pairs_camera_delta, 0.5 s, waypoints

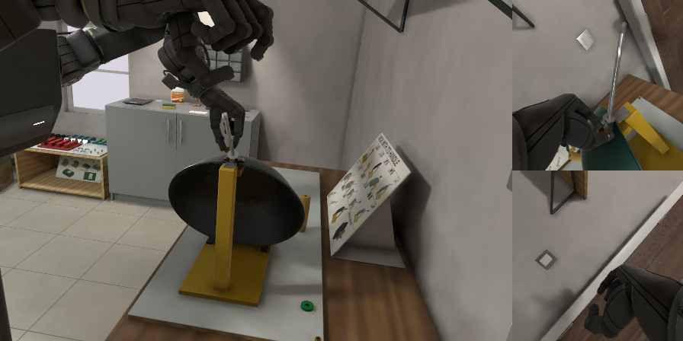R -9 -90 344, 57 80 18, 81 -50 -30, 10, tips 14 23 90, 14 56 92, 5 36 62, -9 34 55, -18 33 50. L -58 -50 772, -2 95 31, -98 -8 19, 0, tips 13 -31 105, 14 -49 106, 6 -37 56, -8 -35 49, -18 -34 45. Base. Camera 538, 8 -94 -33

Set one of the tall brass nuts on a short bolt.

R: position x=+0 y=+0 z=+1 rotation rx=-0.5 ry=+0.1 rz=+0.1 thumb thumb_x=+0 thumb_y=+0 thumb_z=+0 index index_x=+0 index_y=+0 index_z=+0 middle middle_x=+0 middle_y=+0 middle_z=-1 ring ring_x=+0 ring_y=+0 ring_z=+0 little little_x=+0 little_y=+0 little_z=-1 | L: position x=+0 y=+6 z=+2 rotation rx=-0.3 ry=+0.0 rz=-0.1 thumb thumb_x=+1 thumb_y=-7 thumb_z=-2 index index_x=+1 index_y=+6 index_z=-2 middle middle_x=+0 middle_y=+0 middle_z=+0 ring ring_x=+0 ring_y=+0 ring_z=+1 little little_x=+0 little_y=+0 little_z=+0
